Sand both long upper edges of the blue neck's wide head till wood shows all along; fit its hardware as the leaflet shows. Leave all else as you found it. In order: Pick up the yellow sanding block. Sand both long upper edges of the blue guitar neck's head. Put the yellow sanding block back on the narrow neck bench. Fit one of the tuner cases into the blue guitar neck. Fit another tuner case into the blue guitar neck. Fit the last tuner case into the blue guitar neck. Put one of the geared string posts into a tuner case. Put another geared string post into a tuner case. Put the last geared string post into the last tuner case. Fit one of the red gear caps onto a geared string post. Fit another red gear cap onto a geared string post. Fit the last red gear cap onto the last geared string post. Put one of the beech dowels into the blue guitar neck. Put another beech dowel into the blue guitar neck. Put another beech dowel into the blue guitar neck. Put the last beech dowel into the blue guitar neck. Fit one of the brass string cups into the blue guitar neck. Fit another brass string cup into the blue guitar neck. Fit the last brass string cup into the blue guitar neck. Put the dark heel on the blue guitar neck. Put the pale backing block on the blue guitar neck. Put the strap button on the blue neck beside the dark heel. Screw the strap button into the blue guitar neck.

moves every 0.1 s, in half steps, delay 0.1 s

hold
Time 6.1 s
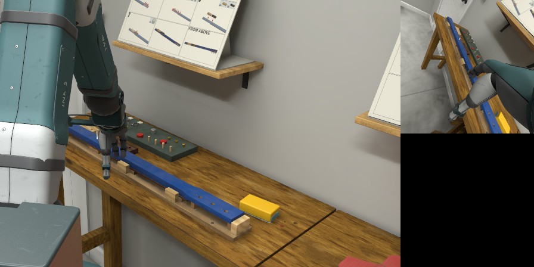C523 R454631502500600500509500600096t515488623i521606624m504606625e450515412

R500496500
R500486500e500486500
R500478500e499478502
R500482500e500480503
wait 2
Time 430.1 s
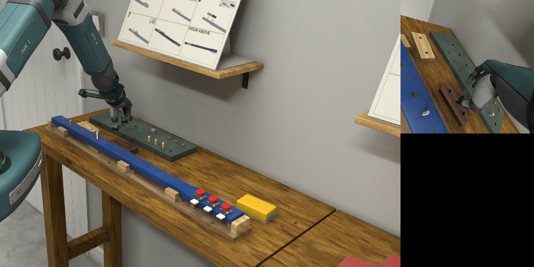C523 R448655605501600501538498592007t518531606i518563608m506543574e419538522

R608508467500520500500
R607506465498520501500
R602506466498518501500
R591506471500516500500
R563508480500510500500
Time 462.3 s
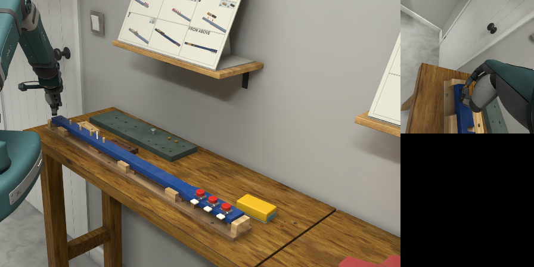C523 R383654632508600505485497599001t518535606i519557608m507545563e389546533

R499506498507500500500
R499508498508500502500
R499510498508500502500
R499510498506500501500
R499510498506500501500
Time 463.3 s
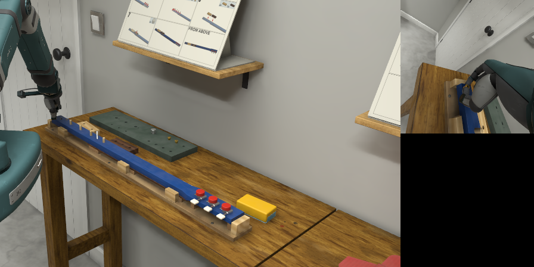C523 R383657632507599512486489598001t518535606i519557608m507545563e389547534

R502500499
R501500497
hold
R499500498
R499500498
R499500498
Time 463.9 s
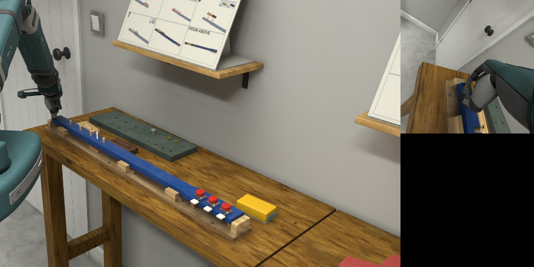C523 R383657632507599512486489598001t518535606i519557608m507545563e389547533

R497500499
R498500501
hold
R501500502
R503500501
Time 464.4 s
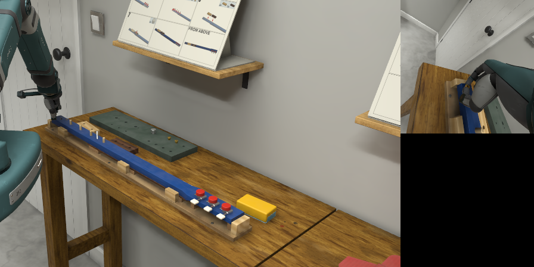C523 R382657632507599512486489598001t518535606i519557608m507545563e389547534

hold
R501502497
hold
R499502498
R500502500
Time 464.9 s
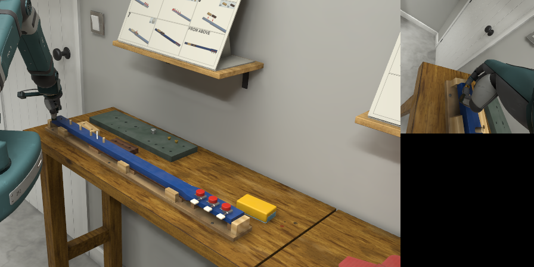C523 R382657632507599512486489598001t518535606i519557608m507545563e389547534

hold
hold
hold
Rt501503499i501497499
Rt499500500i500499500
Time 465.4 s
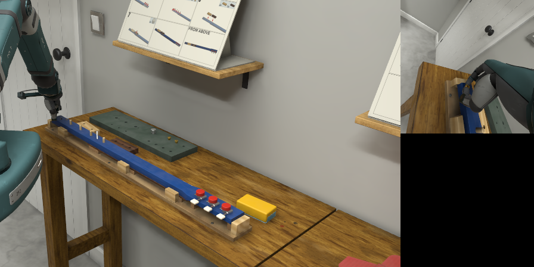C523 R382658632507599512486489598001t518535606i519557608m507545563e389548534

Rt500498500i500502500
Rt500495501i499504499
Rt500495500i499504499
Rt500497500i499504500m500500501
Rt500500499m500499505
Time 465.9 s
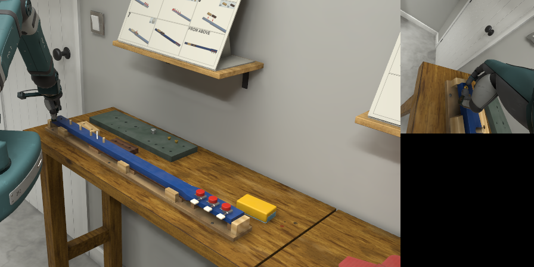C523 R382658632507599512486489598008t517530606i518561607m507545563e389548534

Ri500502500m500498507
R500494500t500501500m500498508
R500488500i500501500m500500506
R502484499m500501504
R504484499
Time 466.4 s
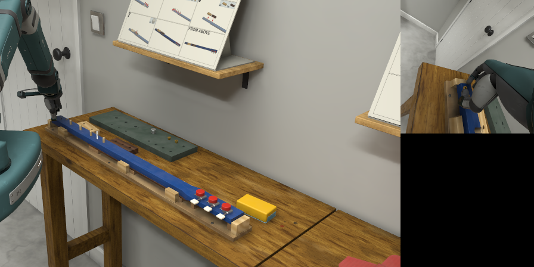C523 R382656632507599512486489598007t517531606i518563607m507543572e389546533

R507490500500502500500
Rm500500501
hold
hold
R494502499
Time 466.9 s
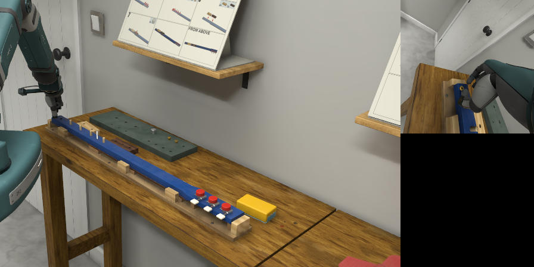C523 R383655632507599512486489598007t517531606i518564608m507544574e390546533

R492506498500498500500t500505500i500495500
hold
hold
Ri500495500
Ri500495500
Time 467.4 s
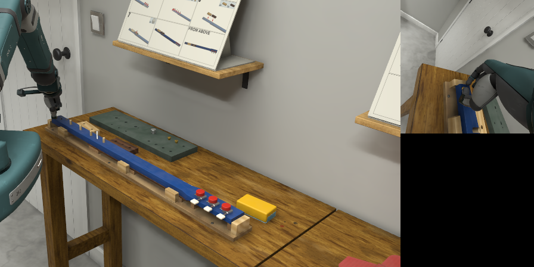C523 R382655632507599512486489598000t517536606i518558608m507544574e389546533

Rt500501500
Rt500502500i500495500
Rt500503500i500496500
Rt500503500
Rt500504500
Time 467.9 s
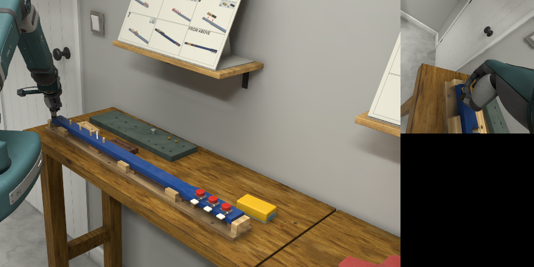C523 R382655632507599512486489598000t517539607i519552608m507544574e389546533

R500502500t500504500
R500506500t500502500
R500510500t501501498i501497498m500500499
R499512498t501501498i501496498m500500497
R499514498
R499516498t501508496i501492495m500500497
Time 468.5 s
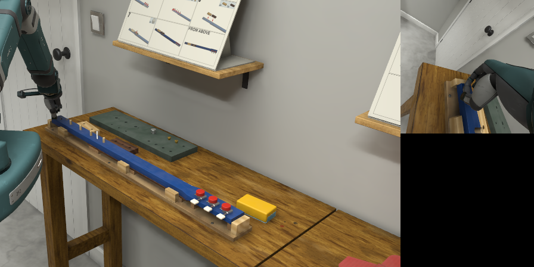C523 R382657632507599512486489598000t517540605i520551607m507544572e389547534

R501520497t502515492i503486491m500500497
Rt503518489i503483488m500500497
R502518499m500500497
Rm500500497
Rm500500497
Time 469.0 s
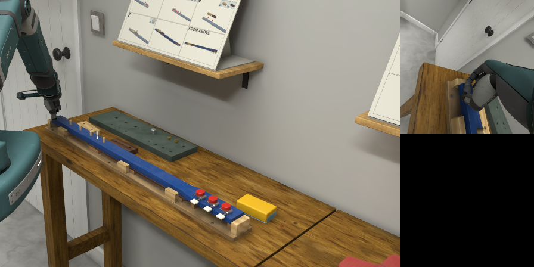C523 R382658632507599513486488598000t516541605i520550606m507544567e389548534

Rm500500497
R502514499m500500497
R503496498m500501498
R509478499i503485489
R536468493497506499500t503510494i502491493m500500502
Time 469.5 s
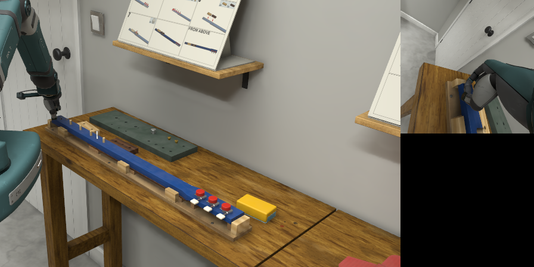C523 R383656632507599512486489598000t516541605i520550607m507544563e389547533

R564466484498510501500t502498499i500505498m500499507
R590482476498516501500t501490501i498514501m500500506
R604494477497518499500t501489501i498514501m500500504
R610500475497518499500t500490503m499500506
R612500474497518499500t500495501
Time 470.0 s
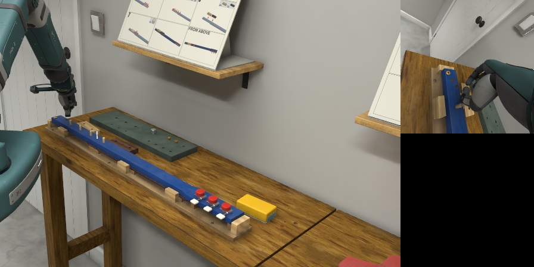C523 R404652627508599509499491600007t517531606i518564608m507544571e398541529

R614502473497518499500
R614506473497518499500m500500501
R612518474497518499500
R609528473497520499500
R612524474498520501500
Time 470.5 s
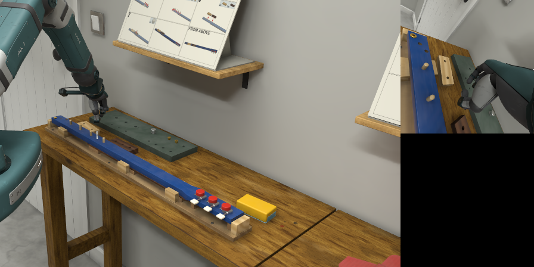C523 R429654621510599506513493599009t517529606i518565608m506543574e410542528

R612514474500520500500
R614506473499518498500
R613506471497518499500
R614504473497518499500
R614504473498518501500
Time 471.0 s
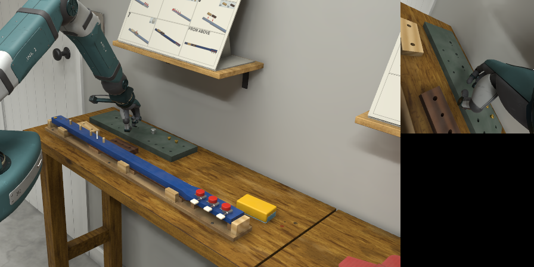C523 R457658614510599502530495595009t517529606i518565608m506543574e423545526

R614504473498518501500
R613504471498518501500
R609504473498516501500
R599504475500514500500
R568506484500510500500
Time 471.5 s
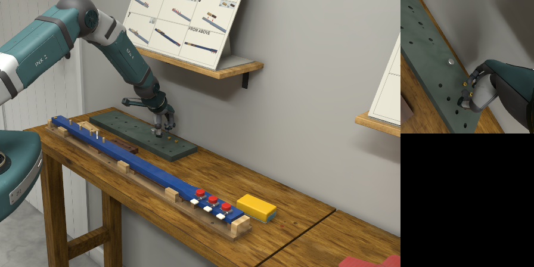C523 R487659607509600499546497589009t517529606i518565608m506543574e434552523

R538510492
hold
R506504498
hold
R502498499500500500500
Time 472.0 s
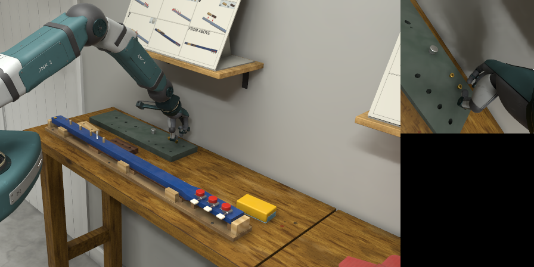C523 R492660606509600498548497588009t517529606i518565608m506543574e437554523

hold
R498500501
R492502506
R487506509500498500500
R488512508
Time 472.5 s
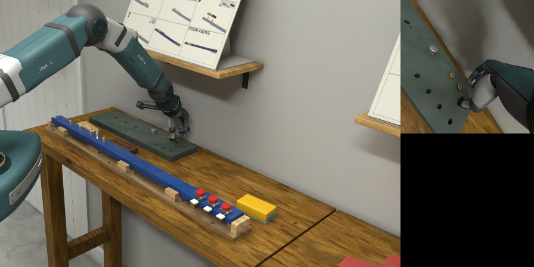C523 R491661607509600498547497588009t517529606i518565608m506543574e436554524

R493520504
R498524501
R500522500
R499512498502500499500
hold
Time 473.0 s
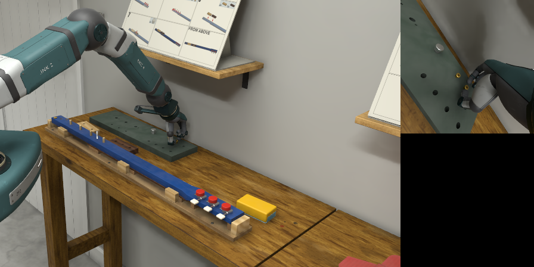C523 R490665608509600499547497588009t517529606i518565608m506543574e436557525

hold
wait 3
Rt500505500i500495500
hold
hold
Ri500495500
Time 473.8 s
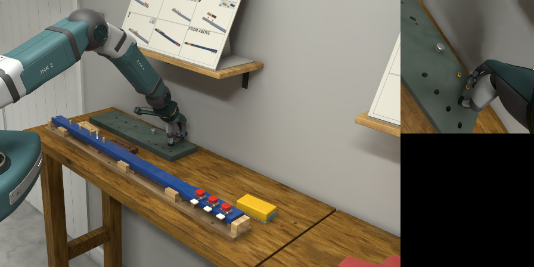C523 R489665608509600499547496588004t517533606i518561608m506543574e436557525

hold
Rt500497500i500495500
Rt500498500i500499500
Rt501502499i501499499m500500498
Rt501505498i501497498m500500497
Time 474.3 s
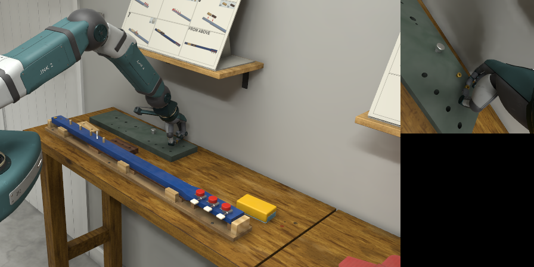C523 R489665608509600499547496588003t517532606i518557608m506543574e436557525

Rm500500497
Rt500505498i500495498m500500497
Rm500500497
Rm500500497
Ri501495498m500500497
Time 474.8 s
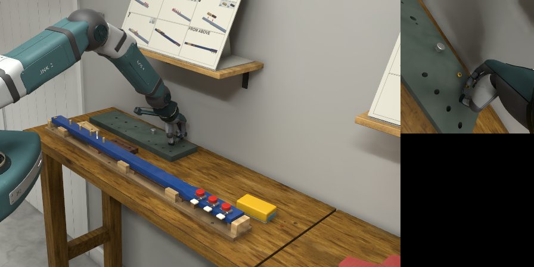C523 R489666608509600499547497588000t517535605i519557607m506543569e436557525

Rm500500497
R500488500m500500497
R500468500
R486456504500498500500m500500497
R459460510500494500500
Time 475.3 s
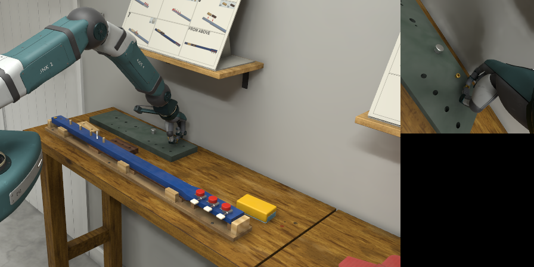C523 R489662608509600499547496588000t517535606i519556607m506543565e435554524

R427474517500488500500
R403486521500484500500m500501499
R390494525498482501500
R383494527498480501500
R383494527500480500500
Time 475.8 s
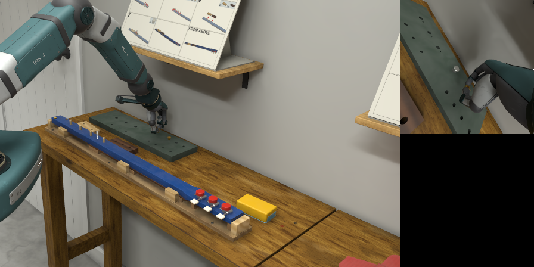C523 R468657613510600500535497593001t517535606i519556607m506544563e425547526

R382492528500480500500
R382494528500480500500
R382494528498480501500
R383490527500480500500
R383482527501480502500
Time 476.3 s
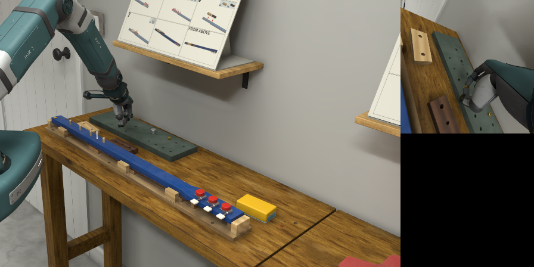C523 R436655620510600502516497599001t517535606i519556607m506544563e412543528

R383476527501482502500
R385472526498482501500
R385478526500480500500
R382488525500480500500
R384498524500480500500
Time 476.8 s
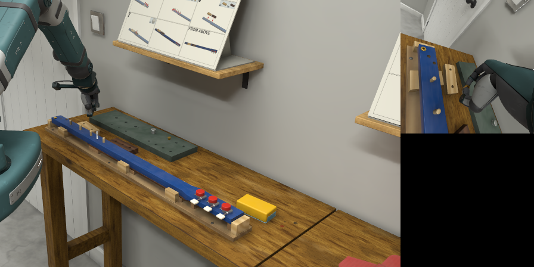C523 R410650626509600503501497600001t517535606i519556607m506544563e400541529

R387500525500482500500
R410510519501486502500
R440522511501492502500
R471526503500496500500
hold
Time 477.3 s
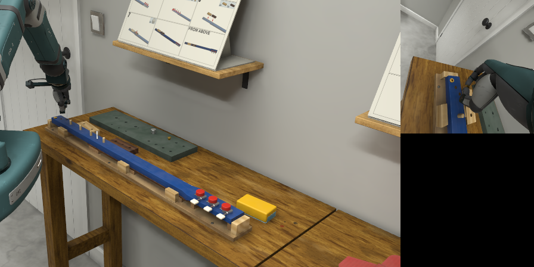C523 R389653630508600504489497599001t517535606i519556607m506544563e392545532

hold
hold
hold
R497506499501502502500
R494512499502502503500
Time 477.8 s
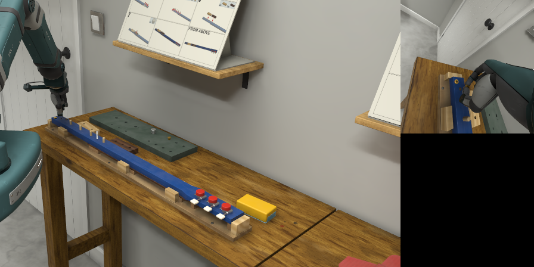C523 R388654630508600504488497599001t517535606i519556607m506544563e391545532

R494516499502502503500
R497514499501502502500
hold
R498502501
hold
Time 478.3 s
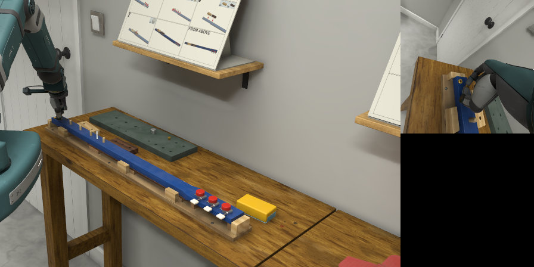C523 R387657630507600505490496599001t517535606i519556607m506544563e391547533

R500500500
R504500499
R503500498
hold
hold
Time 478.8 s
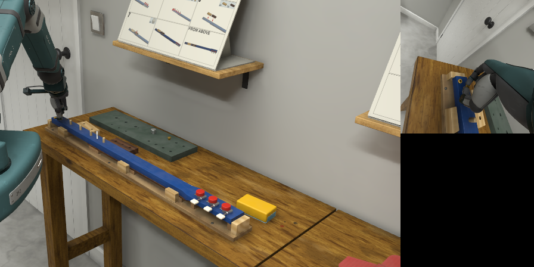C523 R388657630507600505490496599001t517535606i519556607m506544563e391547533

R499500498
hold
R497500499
hold
hold
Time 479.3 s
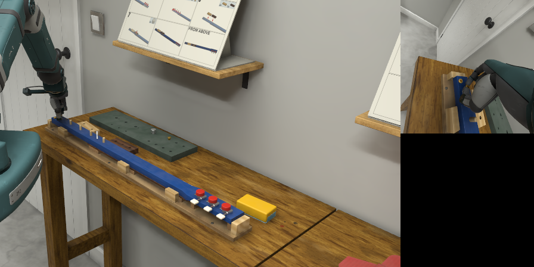C523 R387657630507600505490496599001t517535606i519556607m506544563e391547533

R501500502
hold
hold
R502500499
R501502497
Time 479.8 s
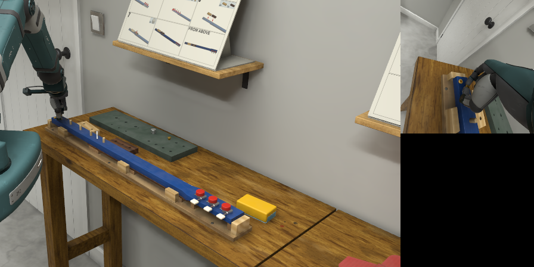C523 R387657630507600505490496599001t517535606i519556607m506544563e391547534

hold
R499502498
hold
hold
hold
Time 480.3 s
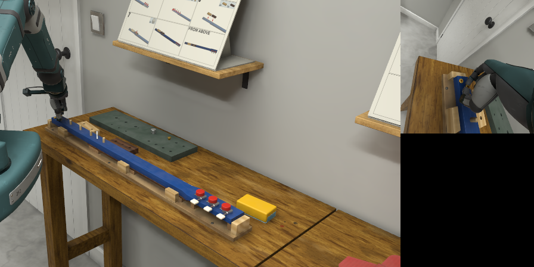C523 R387657630507600505490496599000t517535606i519556607m506544563e391547534

Rt501502499i501497499
Rt501500500i500499500
Rt500498500i500502500
Rt499495501i499504499
Rt499495500i499504499
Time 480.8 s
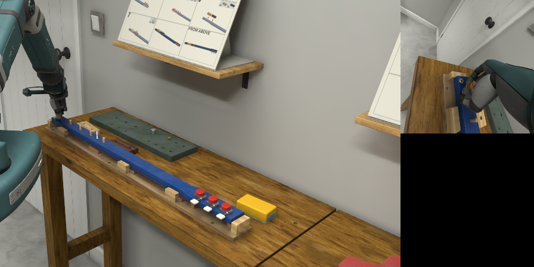C523 R387657630507600505490496599003t517533606i519559607m506544563e391547534

Rt500497500
Rt501500500i500503501m500499505
Rm500499506
R500496500m500500506
R501488502m500500506
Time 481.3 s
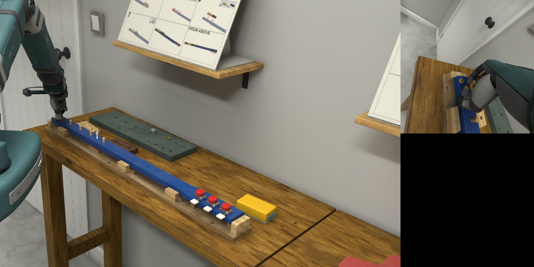C523 R387657630507600505490496599007t518530606i518563608m506544569e391547534

R503484501m500500505
R507484500500502500500m500500504
R507490500
R504496499
Rm500500501
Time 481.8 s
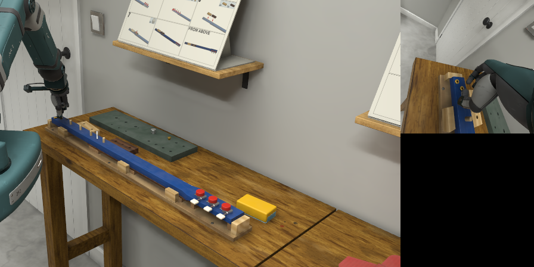C523 R389654630507600505491496599007t518531606i518563608m506544574e392546533

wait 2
R497504499
R492508498t500505500i500495500
hold
R497502499500500500500i500495500
R500500500i501495500
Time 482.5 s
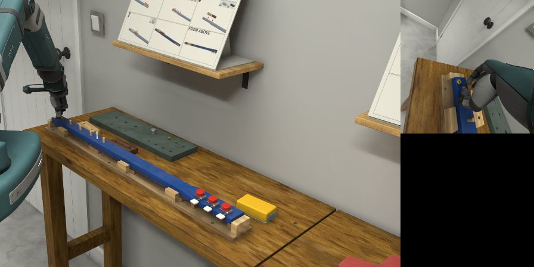C523 R387656630506600505490496599001t518534606i518559608m506543574e391546533

Rt500501500i501495500
Rt500501500i501495500
Rt500502500i500495500
Rt500503500
Rt500503500
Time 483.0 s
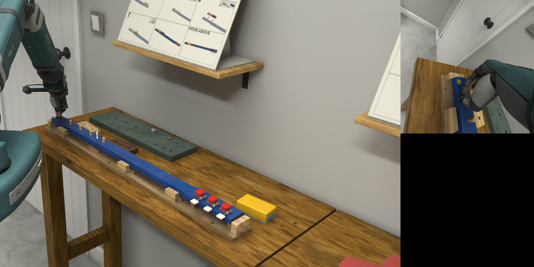C523 R387656630506600505490496599000t518537606i519552608m506543574e391546533

R500504500t500504500
R500510500t500504500
R500514500t500502500i500499499
R500514500t500502498i501497498m500500499
R499518498t500505497i501495497m500500497
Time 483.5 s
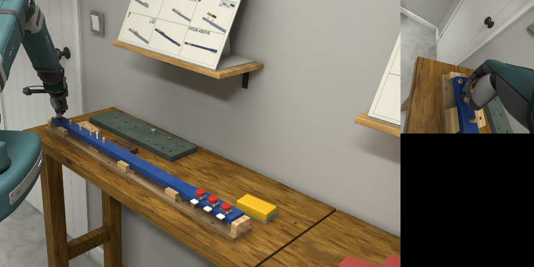C523 R387657630506600505490495599000t518540607i519552608m506543574e391547534

R499520498t502512493i503488493
R501520497t503518489i504484488m500500497
Rm500500497
Rm500500497
Rm500500497
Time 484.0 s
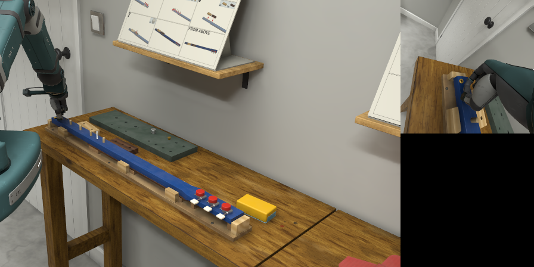C523 R387658630506600506490495599000t517540605i520550606m507544569e391548534

R502514499m500500497
R502498499m500500497
R506478498i503485489
R532468493500504500500t502511493i502491493m500500501
R563466487500510500500t501498498i500504498m500500502
R590482481500514500500t500490501i498514501m500500507
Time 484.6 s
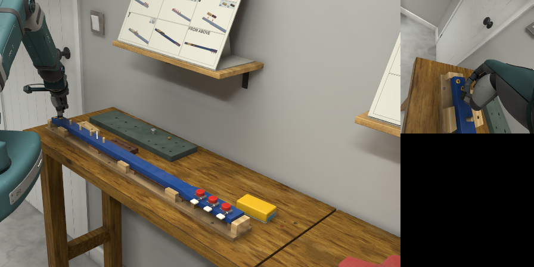C523 R393653629507600505494496600000t517541605i520551606m507544567e394544531

R605494481499516498500t500489501i498514502
R611504479499518498500t500490502m500500505
R611508479500518500500
R610518478500518500500
R610526478499518498500
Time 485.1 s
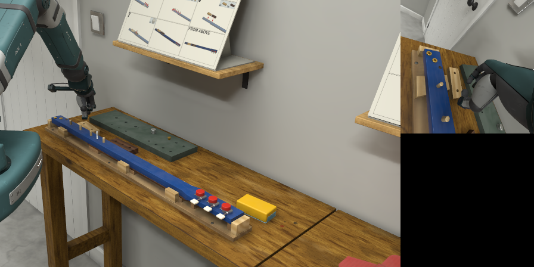C523 R417653625508600504508496600010t518529606i518565608m507543573e405543530

R610522478499518498500
R613512478499518498500
R613504478499518498500
R613504478499518498500
R614506477499518498500
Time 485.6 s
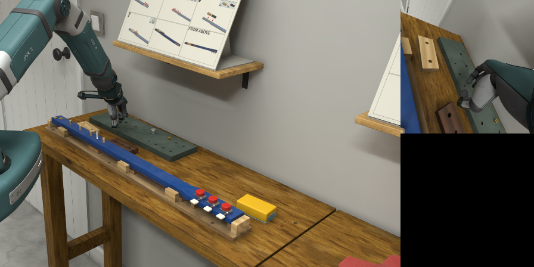C523 R445657619508600501523497597010t518529606i518565608m507543574e417546528

R614504477500518500500
R612504477502518499500
R612504477501516497500
R608504479499516498500
R598504481500514500500
